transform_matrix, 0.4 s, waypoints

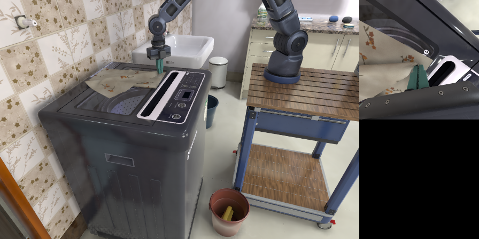R 762 263 943, 0 0 -100, -65 -76 0, 2. Camera 322 1285 1391, 26 -78 -56, -95 -31 -1
matrix: 0.756 -0.654 -0.005 0.762 -0.654 -0.756 0.005 0.263 -0.007 -0.001 -1.000 0.943; gripper: 0.002

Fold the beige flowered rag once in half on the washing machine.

matrix: 0.756 -0.654 -0.005 0.762 -0.654 -0.756 0.005 0.263 -0.007 -0.001 -1.000 0.945; gripper: 0.025
